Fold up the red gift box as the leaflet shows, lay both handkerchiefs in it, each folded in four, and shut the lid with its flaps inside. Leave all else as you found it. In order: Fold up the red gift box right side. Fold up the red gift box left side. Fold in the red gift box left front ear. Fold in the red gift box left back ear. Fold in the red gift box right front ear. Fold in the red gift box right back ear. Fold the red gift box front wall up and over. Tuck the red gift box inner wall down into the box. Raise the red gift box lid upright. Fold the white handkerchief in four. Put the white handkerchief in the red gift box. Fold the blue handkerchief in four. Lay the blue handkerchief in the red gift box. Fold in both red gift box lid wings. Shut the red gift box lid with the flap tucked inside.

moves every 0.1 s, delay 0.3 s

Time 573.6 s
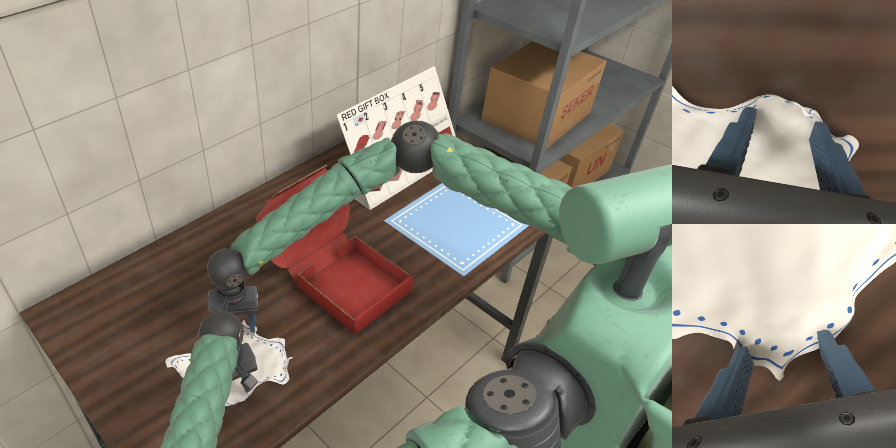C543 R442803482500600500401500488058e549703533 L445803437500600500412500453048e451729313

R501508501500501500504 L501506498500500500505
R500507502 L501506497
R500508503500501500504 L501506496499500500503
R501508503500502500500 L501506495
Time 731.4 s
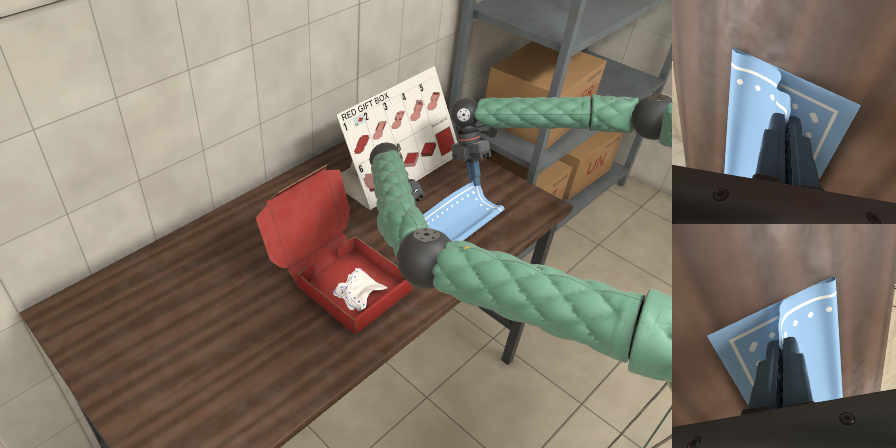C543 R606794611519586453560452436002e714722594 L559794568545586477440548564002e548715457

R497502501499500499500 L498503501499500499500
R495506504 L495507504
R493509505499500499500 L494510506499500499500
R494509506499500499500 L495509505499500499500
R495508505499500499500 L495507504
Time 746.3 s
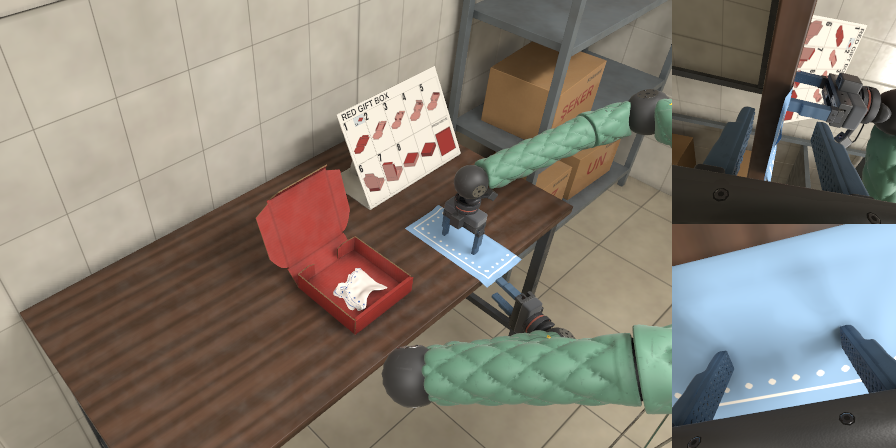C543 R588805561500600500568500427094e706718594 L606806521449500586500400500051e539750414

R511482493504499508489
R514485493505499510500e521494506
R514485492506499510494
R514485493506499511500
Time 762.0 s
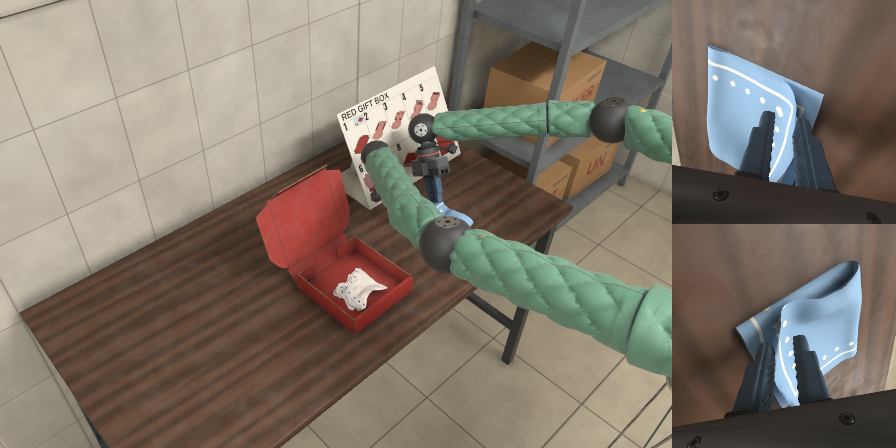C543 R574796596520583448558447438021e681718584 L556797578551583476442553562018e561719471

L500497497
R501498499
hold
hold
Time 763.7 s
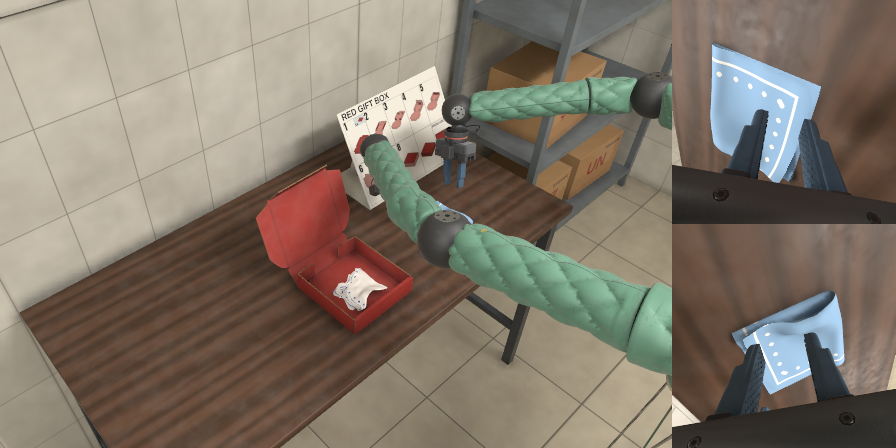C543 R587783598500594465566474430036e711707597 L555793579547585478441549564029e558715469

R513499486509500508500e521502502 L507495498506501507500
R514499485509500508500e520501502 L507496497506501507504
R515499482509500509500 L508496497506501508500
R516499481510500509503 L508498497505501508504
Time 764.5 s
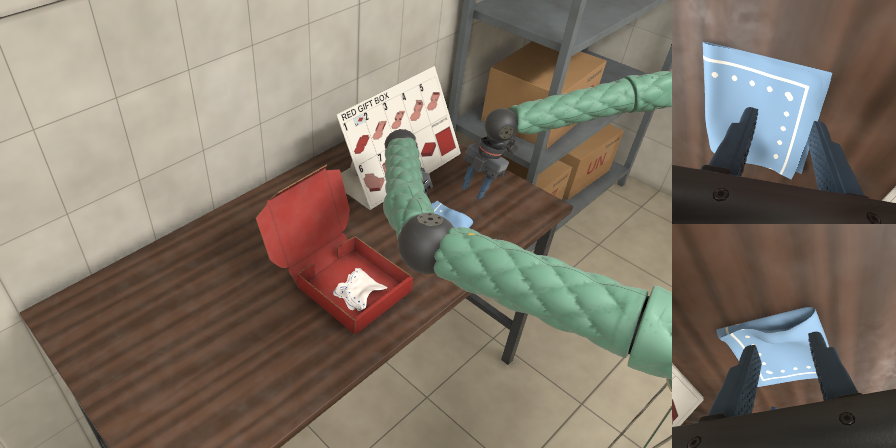C543 R598782588476597491567510427043e736703600 L560790578528596490435526571046e548707459

R517499480510500509500 L510505497502500508500
R517499480510500509500 L510508496501500509500
R516498479510500509500 L509509498501500509500
R515498480510500509504 L506510497502500508500
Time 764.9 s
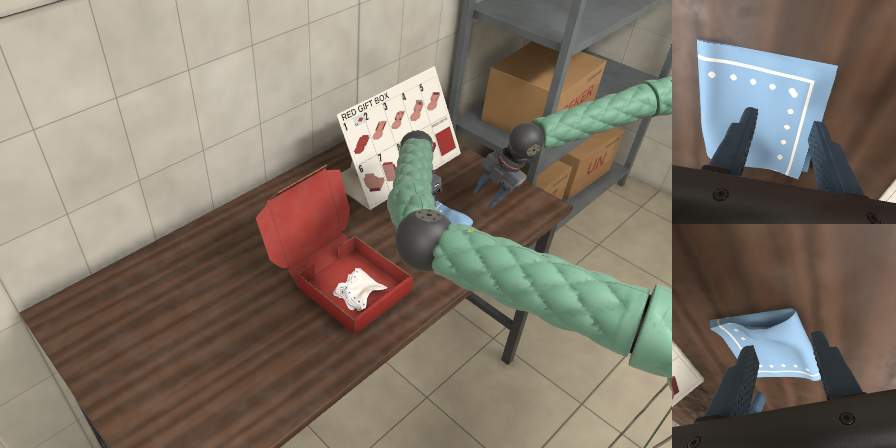C543 R605782580463593504565529430047e747703600 L564791578517599496433515573046e546702457

R515499480510500509500e512509497 L504514497503500506500
R514499480510500509500 L502515497503500505500
R513499481510500509500 L502512497
R513499482510500509500
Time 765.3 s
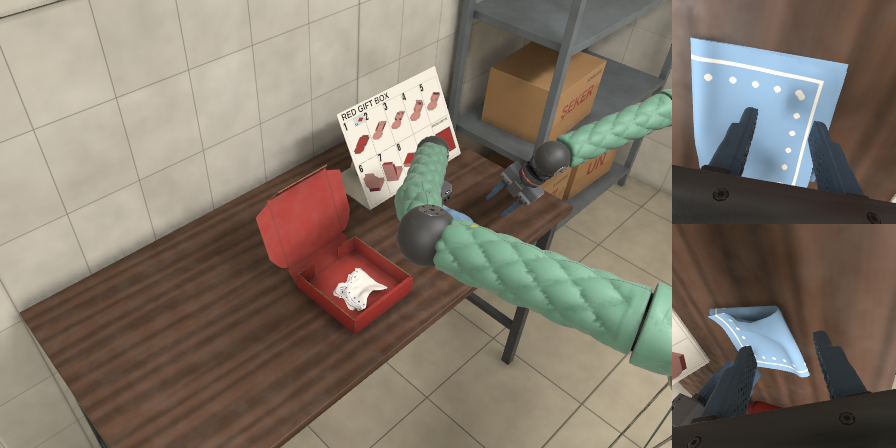C543 R612782572451586517560547435051e756707599 L568795577504600497432505573046e546701458

R512500481510499509500
R513503479510500509500
R512506479510500509500 L500498499
R511508478510500509500
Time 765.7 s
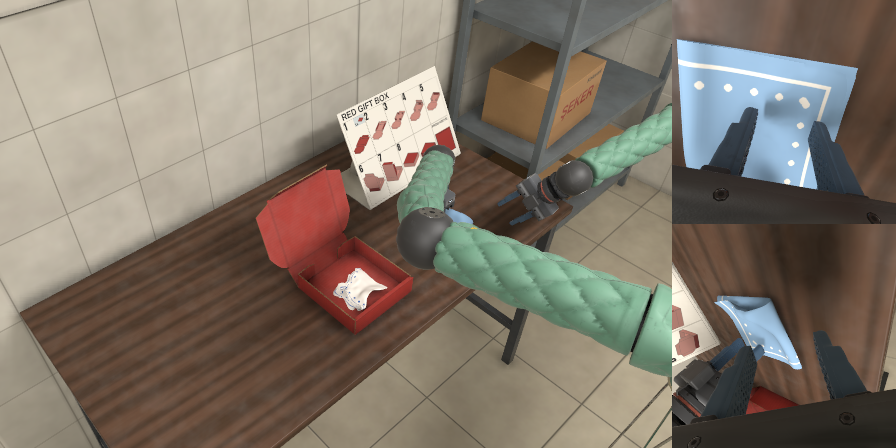C543 R617782565441576528553563443051e763711598 L568800576500600500432500573046e546703458

R510510478510500509500
R509510478510500509500e500524494
R509512478510500509500e499524494
R508512479510500509500
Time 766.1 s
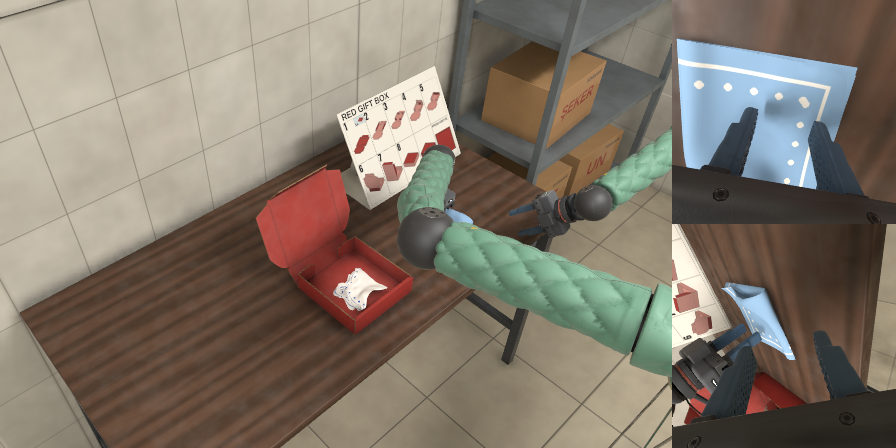C543 R623784557432563538544576453051e767720595 L568800576500600500432500573046e546703458

R506513480510500509500
R504513482509500508500
R503513485509500508500
R501512487509500508500
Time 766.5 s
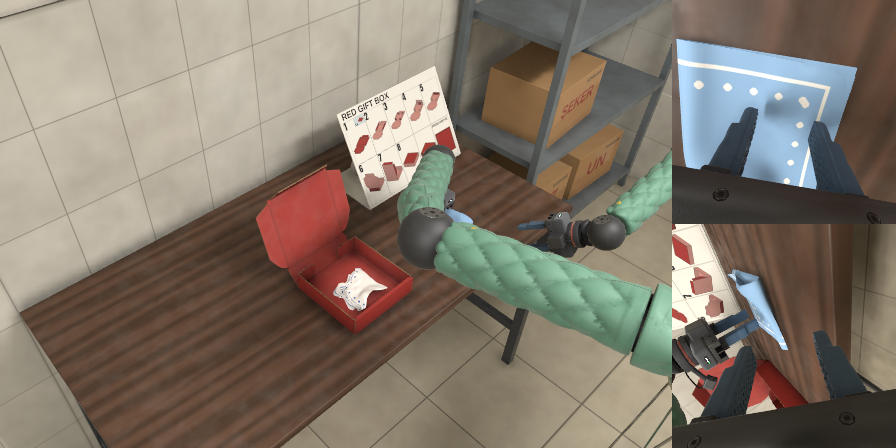C543 R626789549425548545533587464051e767730592 L568800576500600500432500573046e546703458

R499511488509500509500
R498510490509500509500e490519494
R498510491509500508500
R497510491509500507500
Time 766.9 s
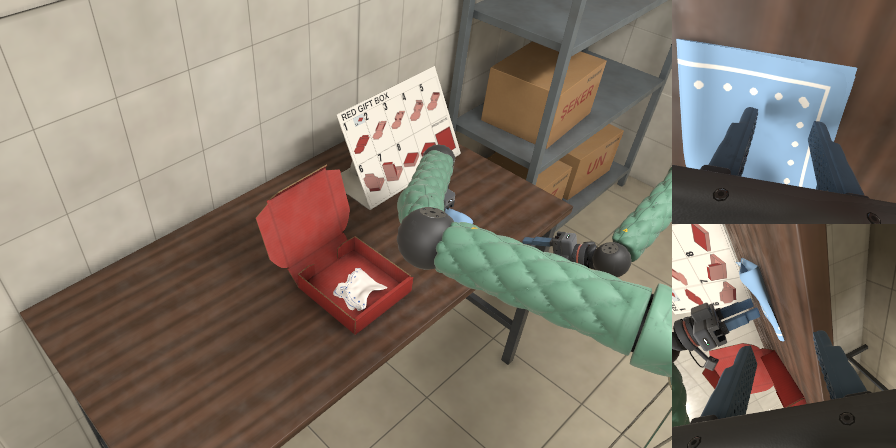C543 R628795543420533550523594475051e766741589 L568800576500600500432500573046e547703458

R496510492508500507500
R496510492508500508500
R496510493508500507500
R496510493507500507500
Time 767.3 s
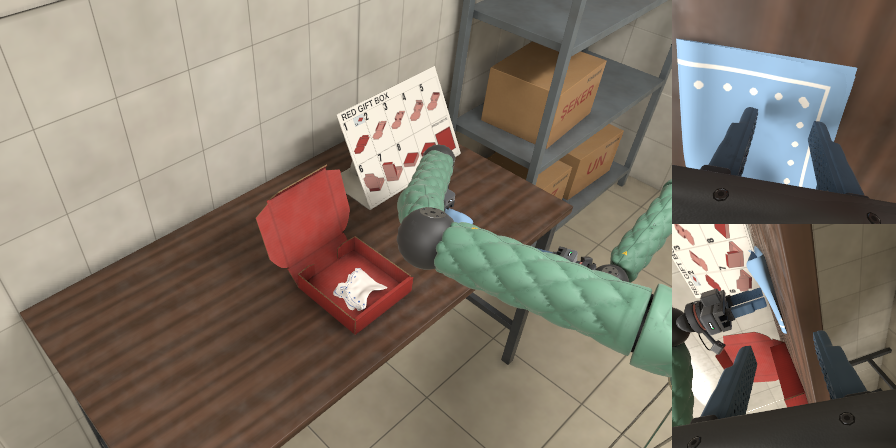C543 R627800539417516554512599488051e762749586 L568800576500600500432500573046e547703458

R497505495505500504500
hold
R500499499
hold
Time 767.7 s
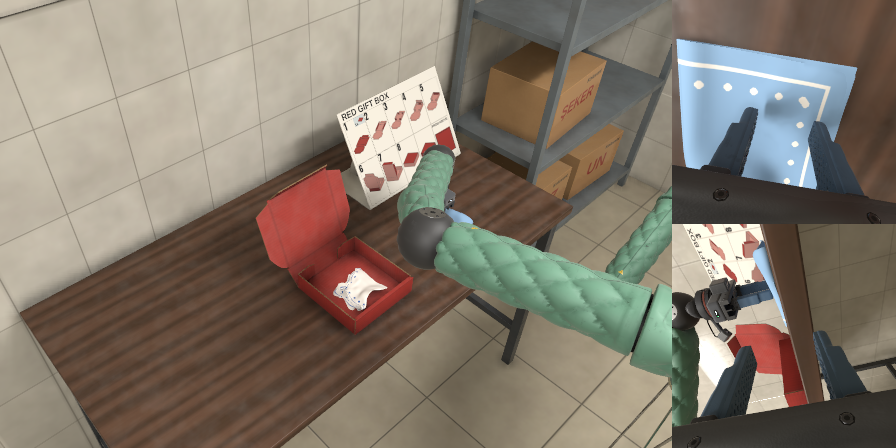C543 R625804537416502555501600498051e759757582 L568800576500600500432500573046e547703458

hold
hold
L500502499e506505507
L500506499
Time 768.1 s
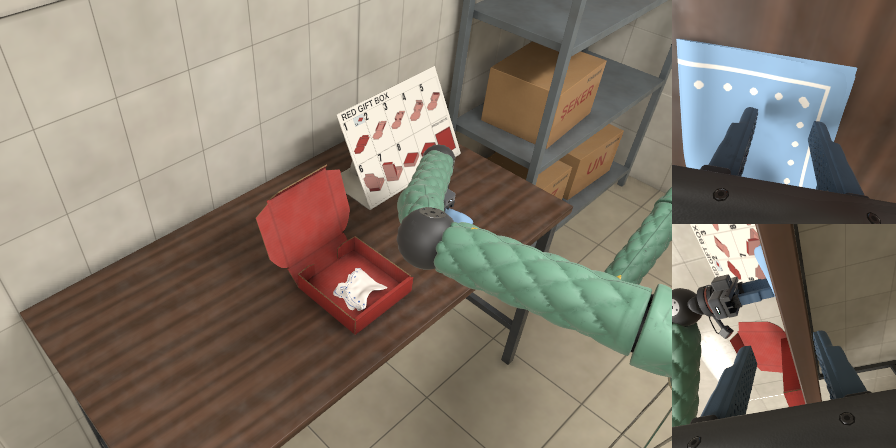C543 R625805536416500555500600500051e758758582 L568800576500600500432500573046e547703458

L500507499
L500507498
L500506498
L500505498
L501504499
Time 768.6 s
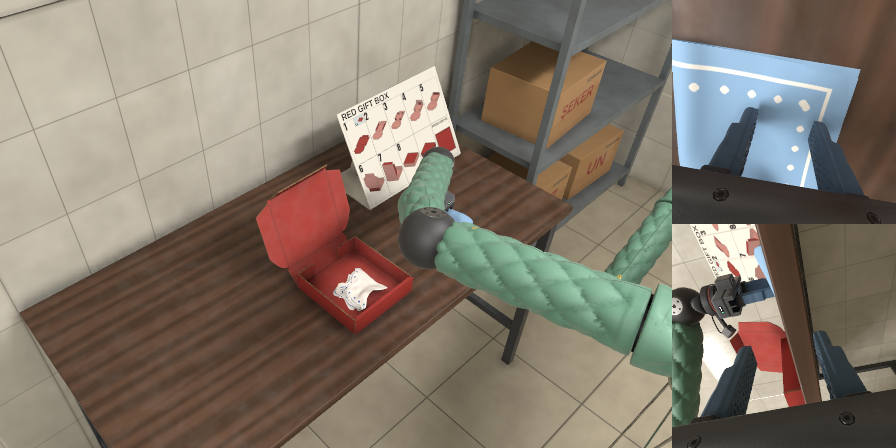C543 R625805536416500555500600500051e758758582 L568802576500600500432500573046e547703459

L501503499
hold
hold
L502502497500498500500
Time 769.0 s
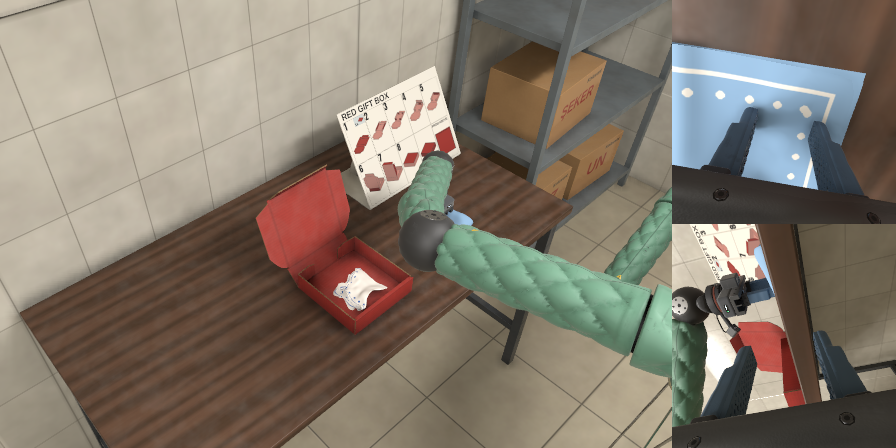C543 R625805536416500555500600500051e758758582 L568805576500600500432500573046e547705459

L503502495500496500500
L505502493500494500500
L506502492500493500500
L507502491500492500500
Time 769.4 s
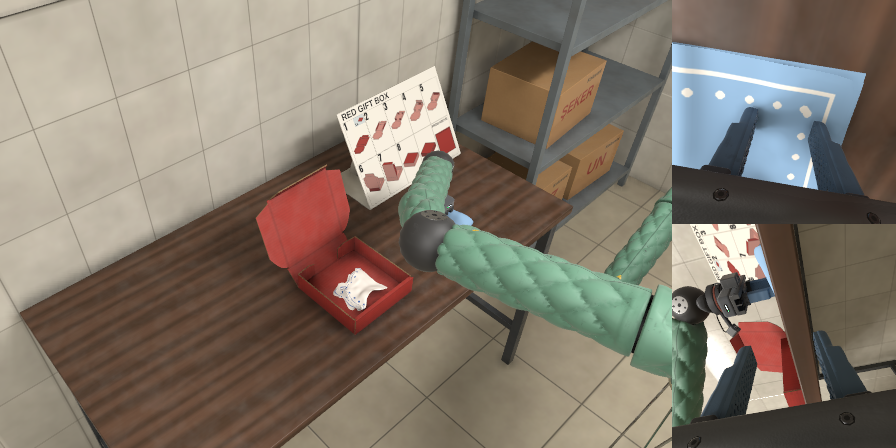C543 R625805536416500555500600500051e758758582 L568805576500600500431500573046e548705459

L507502491500491500500e502503502
L507502490500490500500
L508502490500489500500
L509502489500488500500
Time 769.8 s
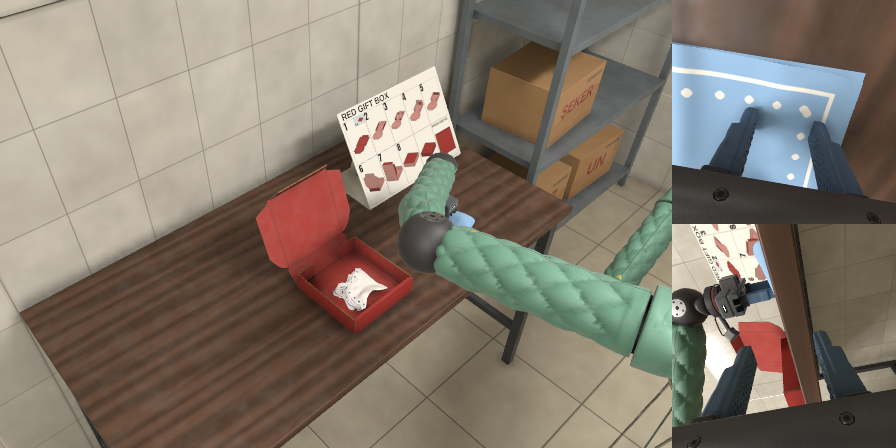C543 R625805536416500555500600500051e758758582 L570805574499600500425500566045e546705457

L510502489500488500500
L509502488500487500500
L510502488500487500500
L510502487500486500500e500503499
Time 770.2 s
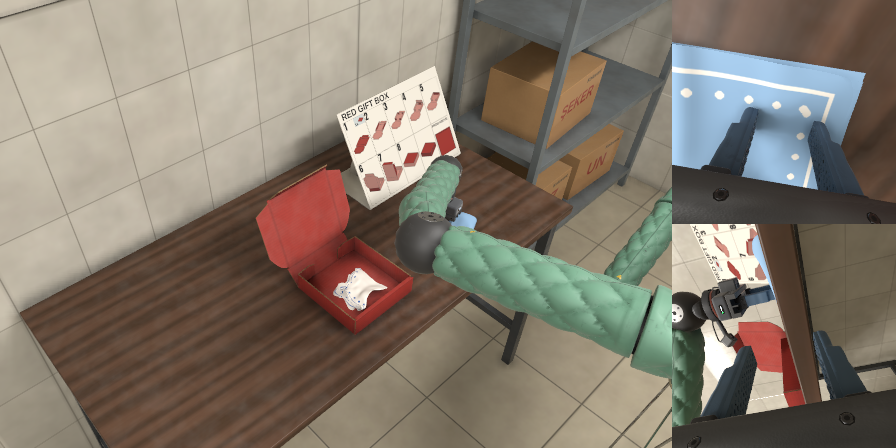C543 R625805536416500555500600500051e758758582 L573805571499600500416500554045e545704456

L511502487500485500500e500502499
L510502487500485500500e500502500
L511502487500485500500
R500498499 L512502486500484500500
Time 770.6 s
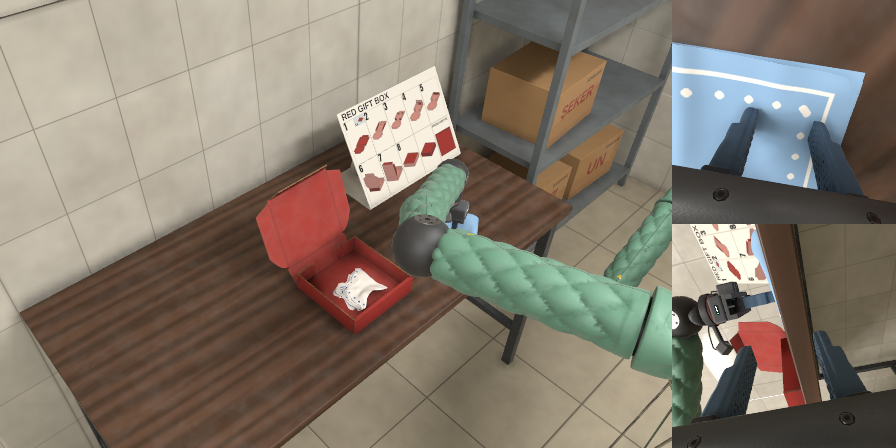C543 R625805536416500555500600500051e758757582 L577805567500600500407500537045e543703453

L512502486500485500500
L512502485500484500500
L511502485500484500500
L512502485500484500500
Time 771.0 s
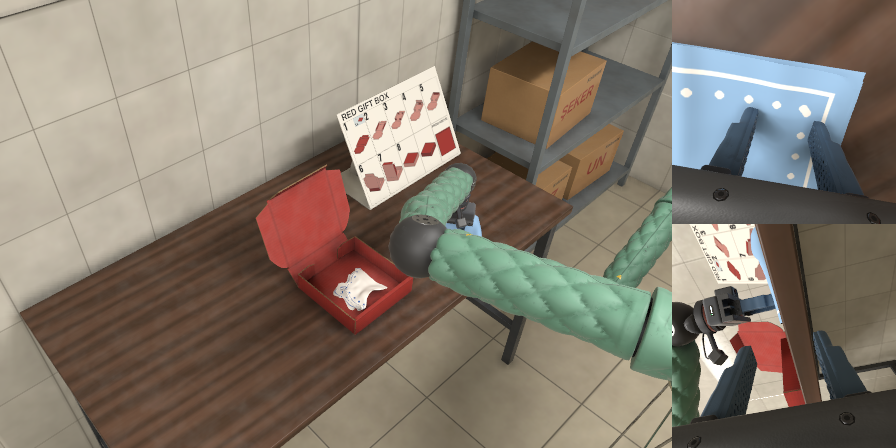C543 R625805536416500555500600500051e758758582 L581805563500600500401499516045e542702451

L512502486500484500500e500504499
L512502486500484500500e501504501
L511502486499484500500e501504501
L511502486499484500500e500506499
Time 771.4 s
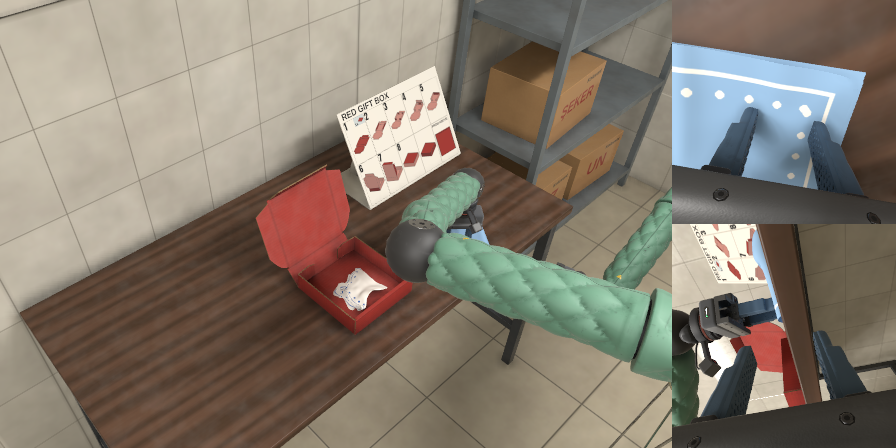C543 R625805536416500555500600500051e758758582 L585805557500600501400500494045e540702448

L511502486500485500500e500507499
L511502486500486500500e500506499
L511502486500485500500e500506499
L511502487500485500500e500506499
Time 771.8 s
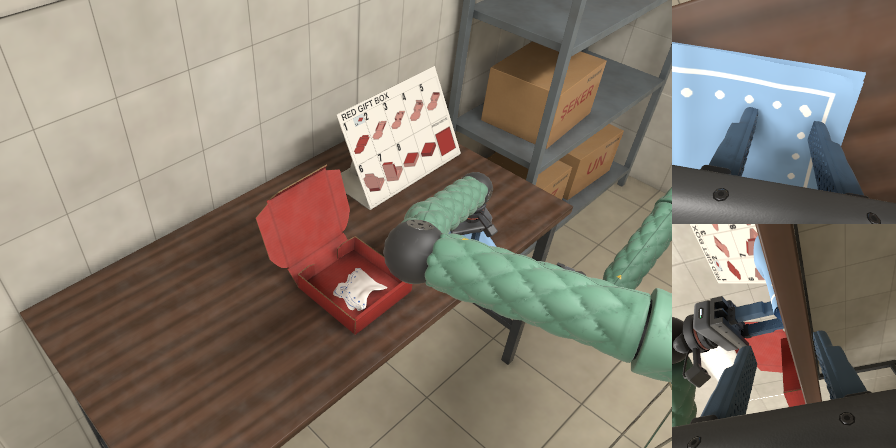C543 R625805536416500555500600500051e758758582 L590805553499600500404500472045e539701447

L510502487500486500500e500506499
L510502488499487500500e500506499
L509502488499488499500e500507499
L509502489500492499500
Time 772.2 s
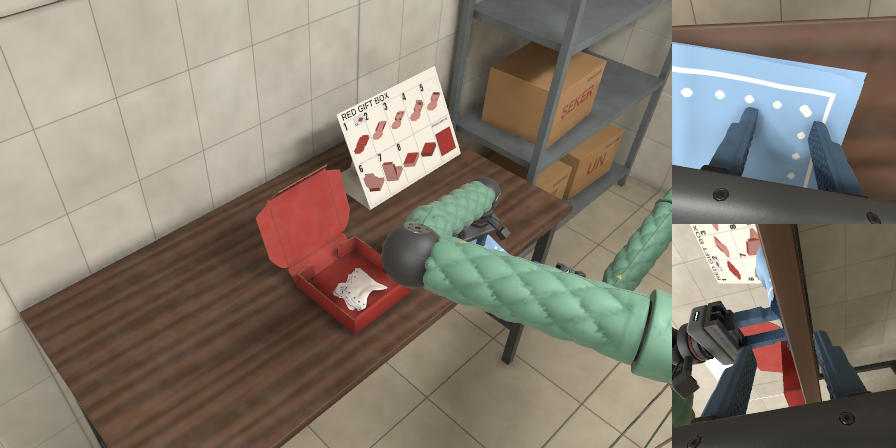C543 R625805536416500555500600500051e758758582 L594805548499600501412500452046e538701445

L508502489500496500500
L508502489
L508502490
L507502491
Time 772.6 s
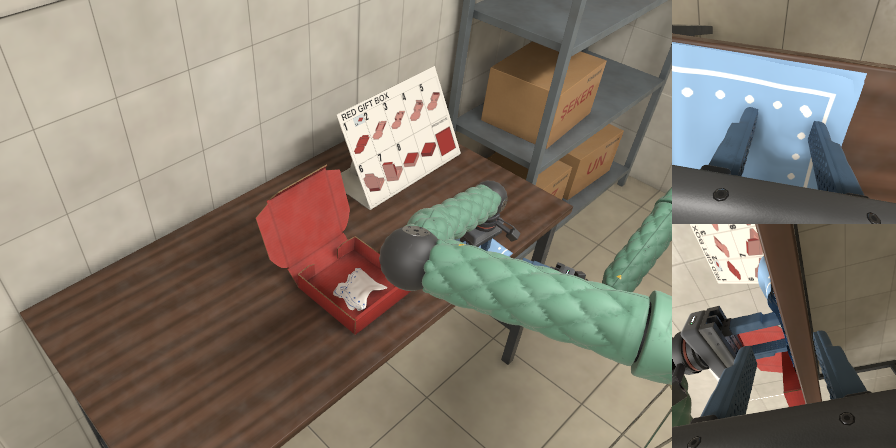C543 R625805536416500555500600500051e758758582 L597805544500600501421500439046e537701443

L506502492
L505502492
L505502493
hold
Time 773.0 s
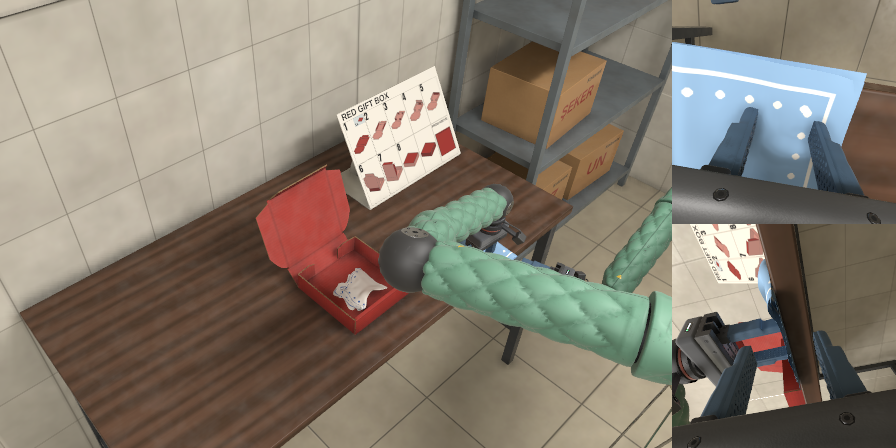C543 R625805536416500555500600500051e758758582 L600805541500600501421500438046e537701443

hold
hold
hold
L503502496
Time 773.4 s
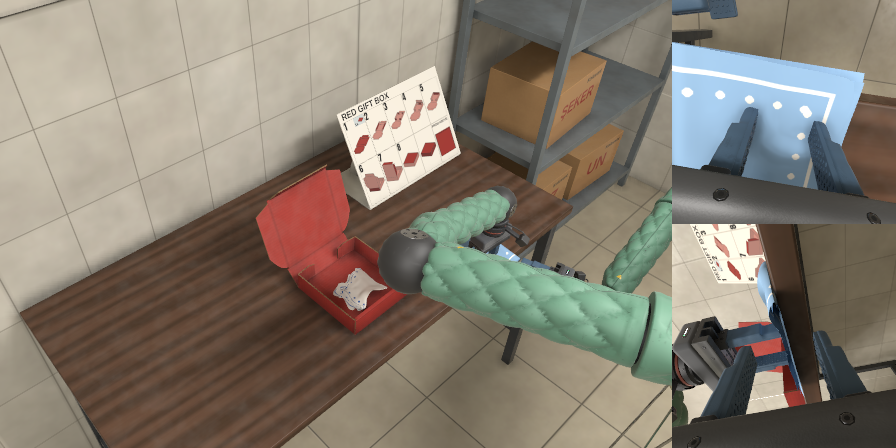C543 R625805536416500555500600500051e758758582 L601805540500600501421500438046e537702442

L504502495
L503500496
L502497497
L501490498e500495501
L500483498
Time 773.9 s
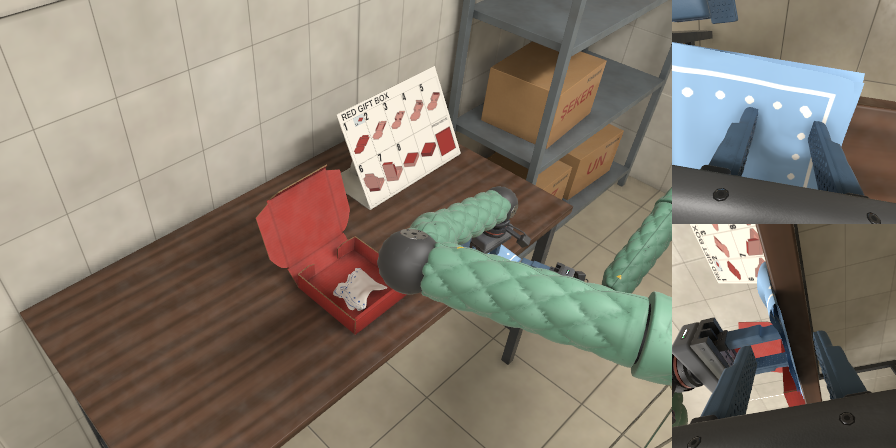C543 R625805536416500555500600500051e758758582 L602805539500600501421500438046e536702442

L499482498502505501500
L499485497503510503500
L498487496504514503500
L498489496505515503503
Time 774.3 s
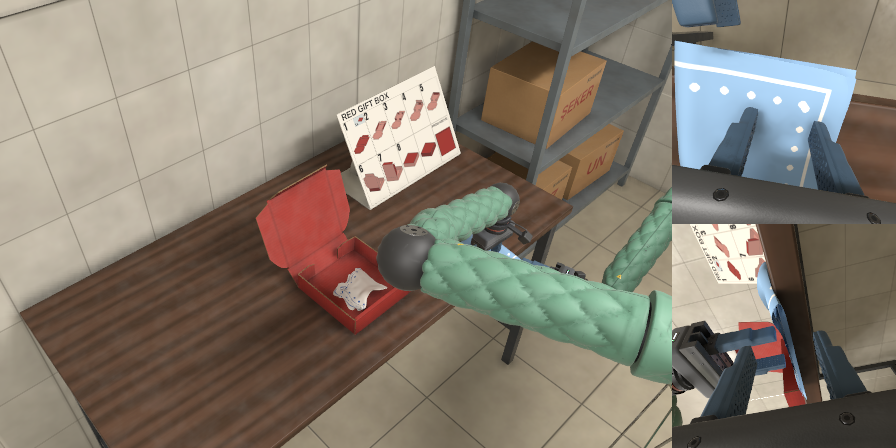C543 R625805536416500555500600500051e758758582 L602801539500600500421500439046e536699442

L498490496505515503500e497491495
L499489496505515504500
L499489495505515504500
L499489495505516504500
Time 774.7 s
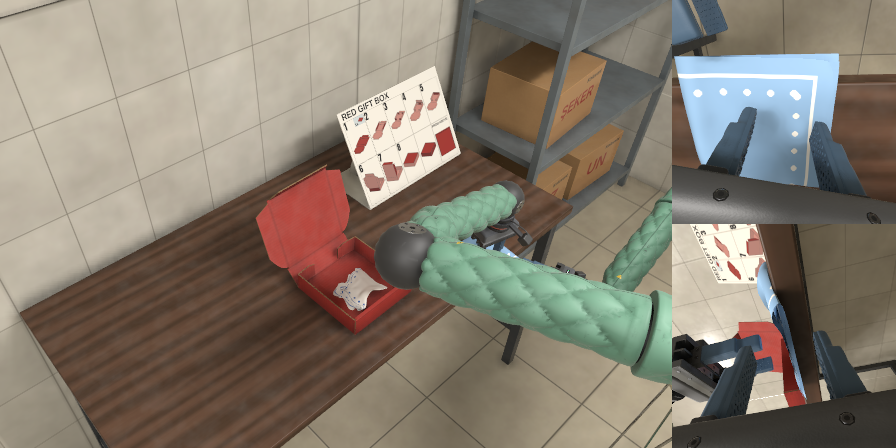C543 R625805536416500555500600500051e758758582 L601796538496600507410500456049e535695439

L498490495505516504500
L499492494505516504500
L500494494506517503500e496495491
L500495494506517504500
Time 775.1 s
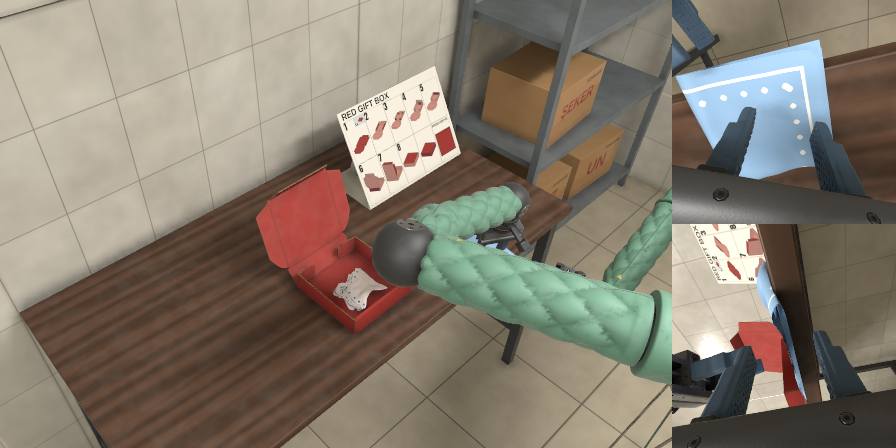C543 R625805536416500555500600500051e758758582 L601792536493599515403497476049e533690436

L499495494505515506500
L499497493505515508500
L499498492506514510500
L499499490506513512500
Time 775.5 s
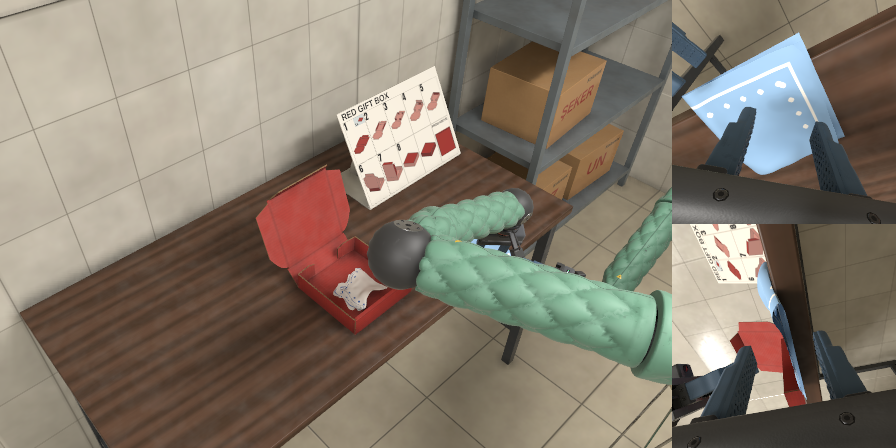C543 R625805536416500555500600500051e758757582 L601790534492596525400492499049e531687432

L500498489506513513500
L500498489505513513503e501493502
Re496498502 L500498489505513513500e501493502
L501498488505513513500e501495502
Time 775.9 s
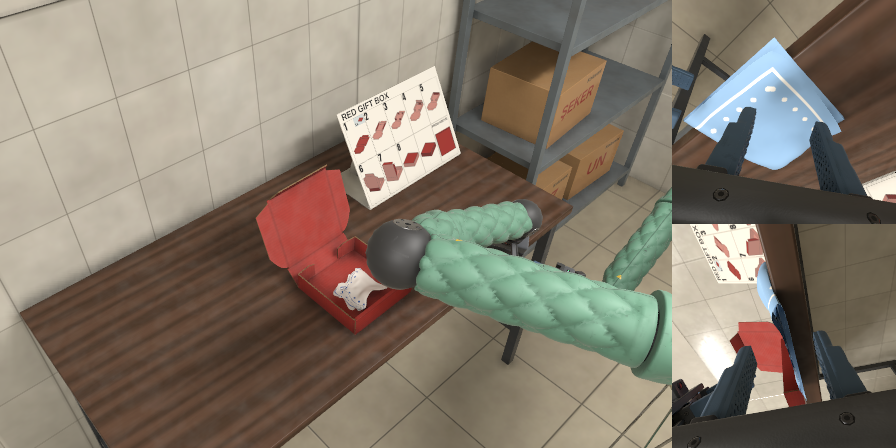C543 R625805536416500555500600500051e758757582 L600790531483592535405476518049e531685430

L501498488506513513500e500498500
L502499488506513513500
L502499488506513513500
L503499489505513513500
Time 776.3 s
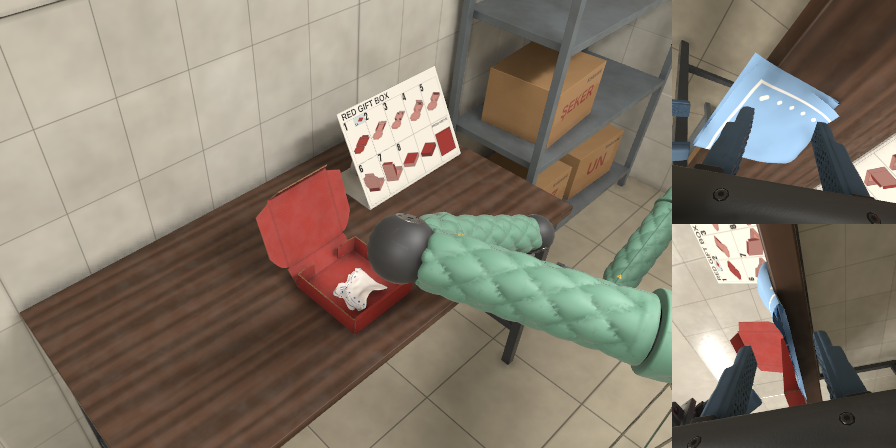C543 R625805536416500555500600500051e758757582 L600789527475585545415458533052e531682430

L503499489505513513500
L504499491505513512500e497510495
L504499492506513512500e494521488
L504500493506512512500e493531485
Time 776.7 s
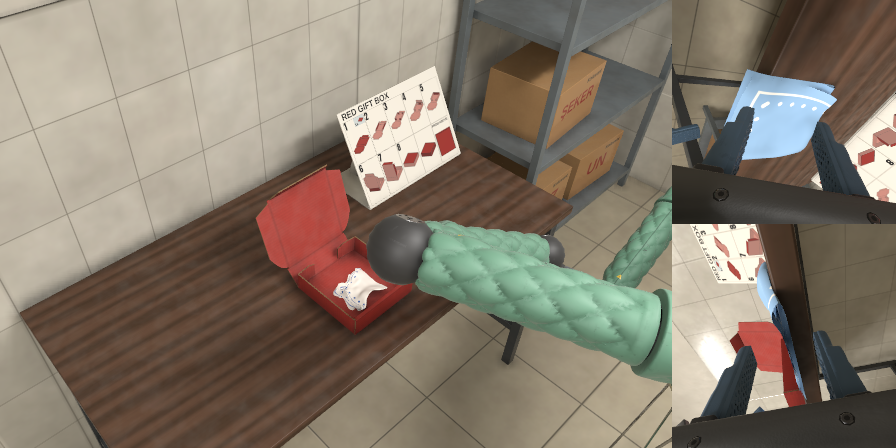C543 R625805536416500555500600500051e758757582 L601789523469576557432440543052e531682430

L503501495508508513500e495538487
L504503496511504513500e498539494
L505507497513502512500e502545497
L505509498514501512500e503552493
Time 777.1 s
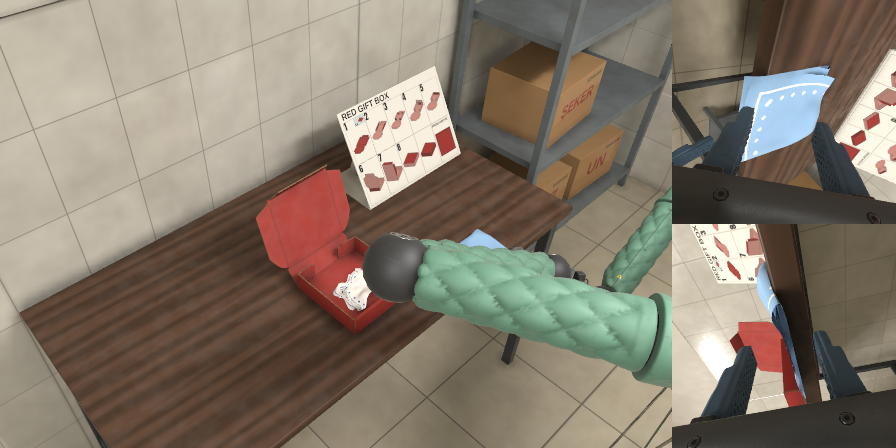C543 R625805536416500555500600500051e758757582 L603789520468566568452426548052e529689426

L505513498513500512500e505559490
L504514498513499512500e506556490
L503513498513500512500e508546494
L503513498513500511500e509542494
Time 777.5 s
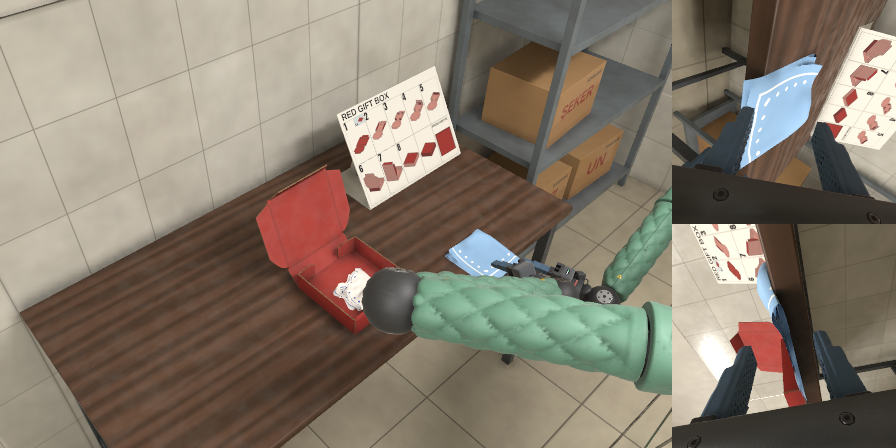C543 R625805536416500555500600500051e758757582 L605793520460546579468412535052e529707423

L502512498513500511500e509542489
L501512498512500510500e509542485
L501511497511500510500e510541483
L501510498511500510500e510538483
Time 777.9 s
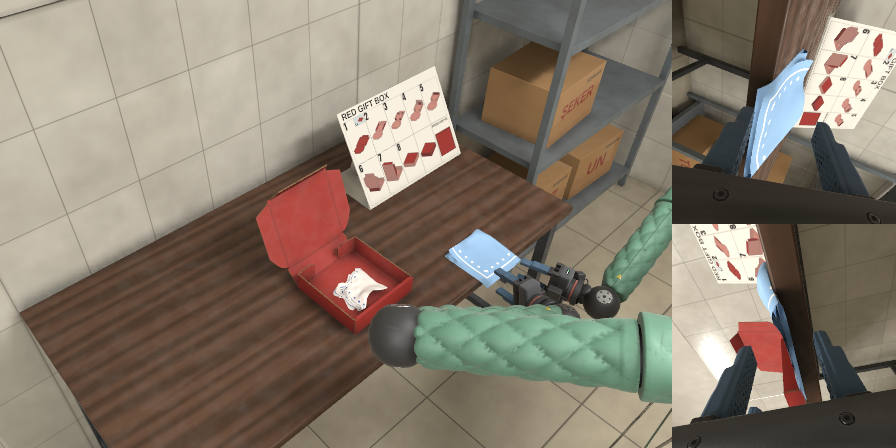C543 R625805536416500555500600500051e758757582 L606799519454524585483403518052e532727420

L499507500508500507500e508528485
L497504503504500503500e505516490
R497499503 L497502505502500502500e502507496
R493499506 L496502506
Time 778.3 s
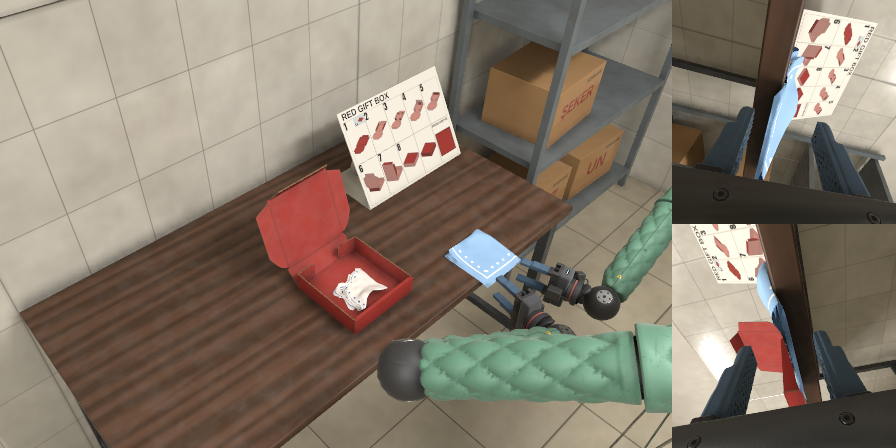C543 R625805536416500555500600500051e758757582 L606804519452504587497400503052e536744413

R491498508 L496500507501500501500
R492498508 L496499507
R493498507 L496498507
R493498506 L496498507
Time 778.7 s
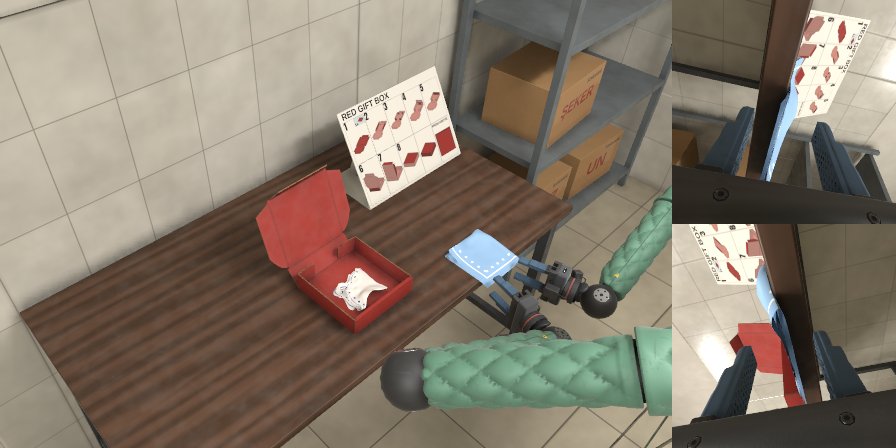C543 R623805538416500555500600500051e757757583 L605805522451501587500400501052e538749411

R494498505 L496498507
R495499504 L496499506
R496499504 L496499506e500496506
R496498503 L496499506
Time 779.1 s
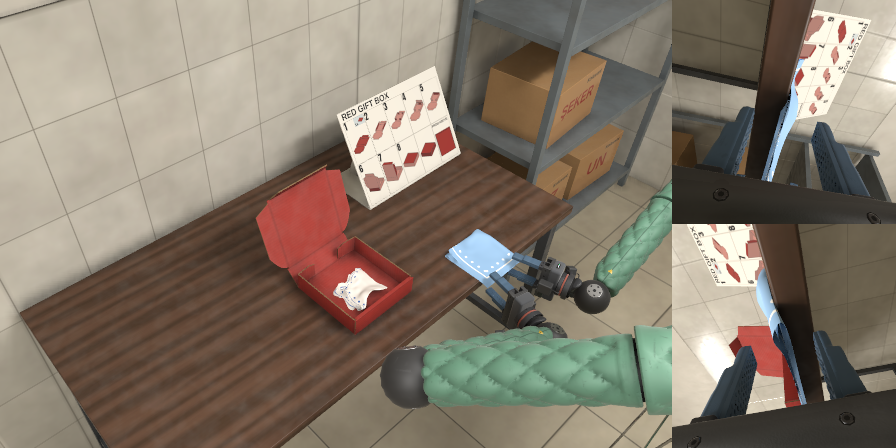C543 R620805542416500555500600500051e756756583 L603805525451500587500400500052e538748412

hold
hold
hold
R500499499500500500486 L500498499500500500485
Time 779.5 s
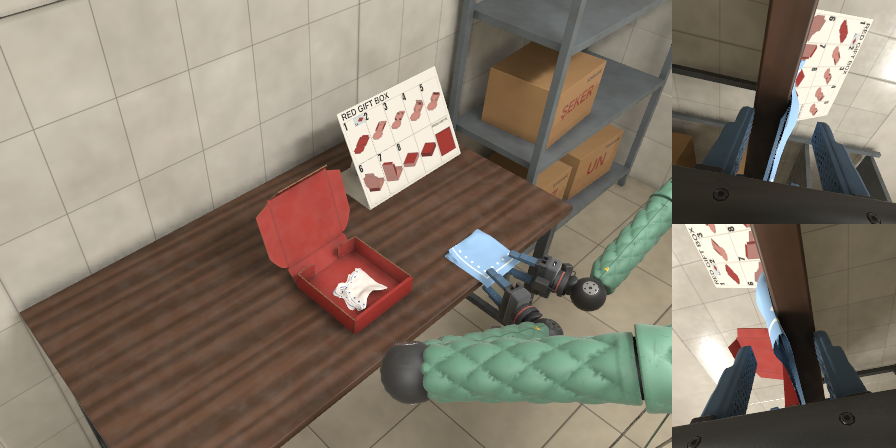C543 R618805544416500555500600500051e756755583 L601805528451500587500400500052e538747414

R500499499 L500498499
R500498499
hold
R500498499500500500486 L500498499501500500486
hold
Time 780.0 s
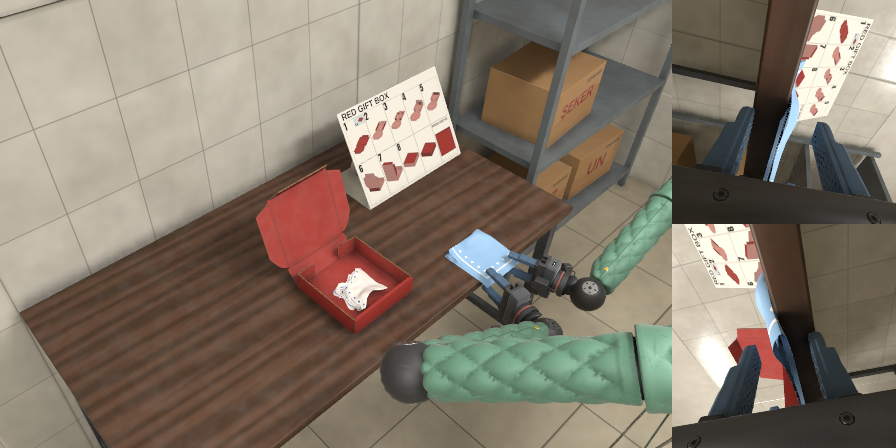C543 R618805544416500555500600500037e756755583 L601805528451500587500400500050e538747414

hold
hold
R500498498500500500487 L500498498500500500488
hold
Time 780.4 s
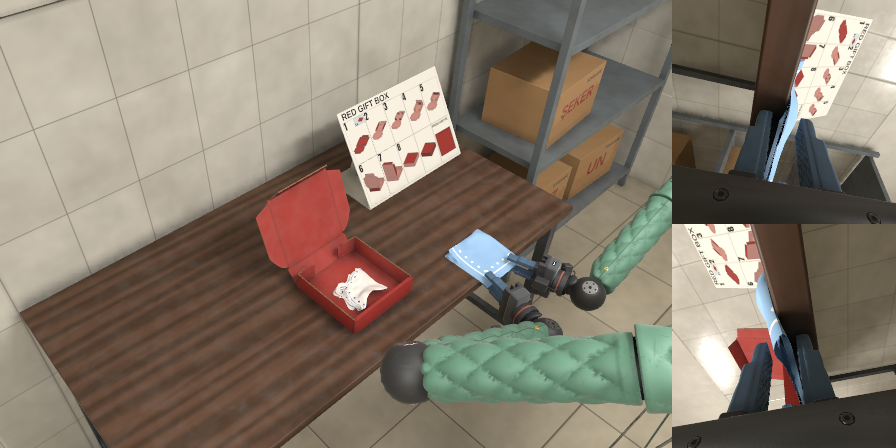C543 R618805544416500555500600500023e756755583 L601805528451500587500400500023e538747414

hold
hold
R500498499500500500490 L500498499500500500489
hold
hold
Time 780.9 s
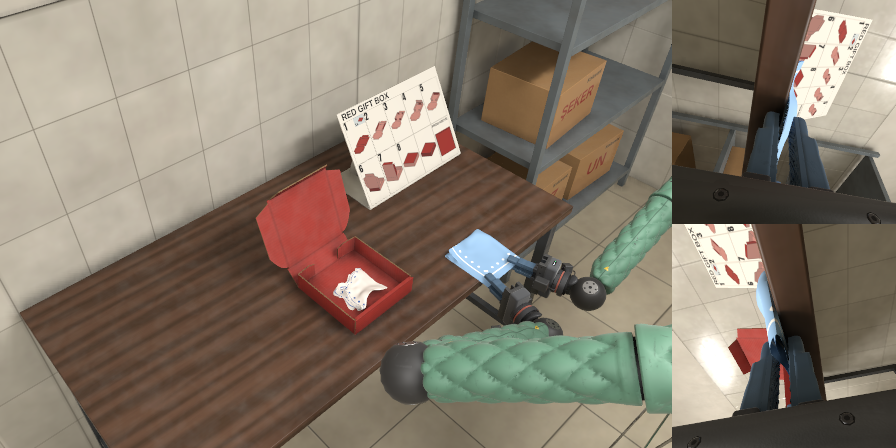C543 R618805543416500555500600500010e756755583 L601805528451500587500400500011e538747414

hold
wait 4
R500495499499500498500e497495503 L500495499498501498500
R500491499497500496500e498491505 L500491500496501496500
R499489500495500495500e499489506 L499488500495500495500
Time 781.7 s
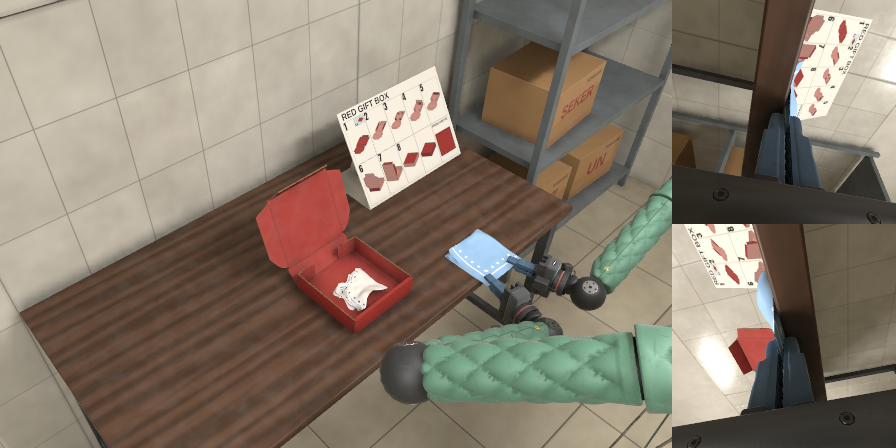C543 R618805544416500555500600499002e756755583 L601805528451500587500400500002e538747414

R499489500493500495500 L500489500494500495500
R500489500493500494500 L500488500493500494500
R499488499493500493500 L499488500493500493500
R499488500492500492500 L499488500492500492500e493484498
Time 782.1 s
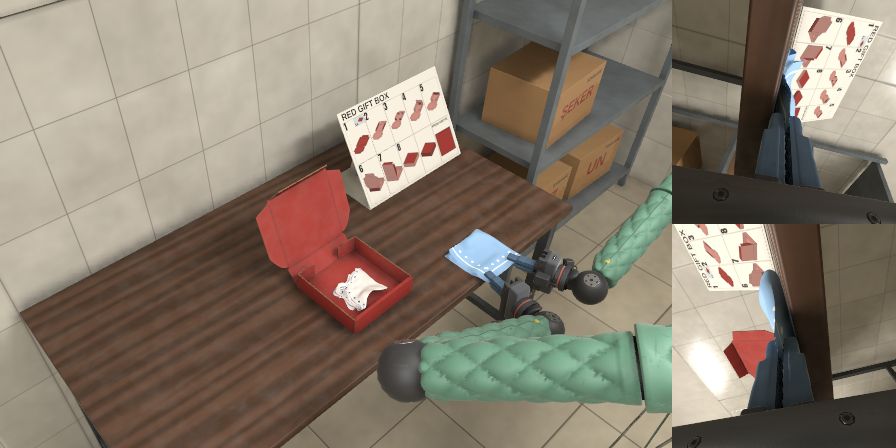C543 R617802544416508554505600494002e756752585 L601802528452507587495400506002e536744413

R498488499491500492500 L498488500492500492500e493482500
R497487501491500492500 L498487501491500492500
R497488501491500491500 L498489501490500491500
R497488502490500491500 L497487502490500491500
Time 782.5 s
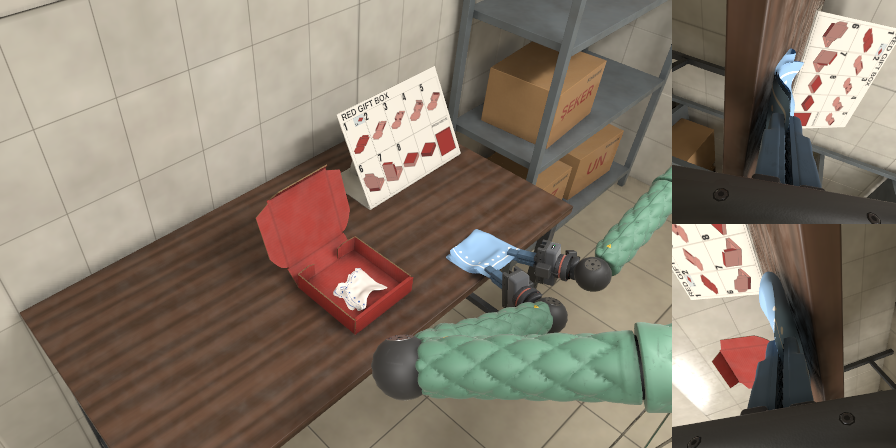C543 R617798544418522553515597483002e757748587 L600797529454522586485403516002e534739411

R498487501490500491500e494479509 L497487501490500491500
R497486501490500491500e492477510 L497485501490500491500
R497484501490500490500 L496484502490500490500
R496484501490500490500 L496484502490500490500e493472501
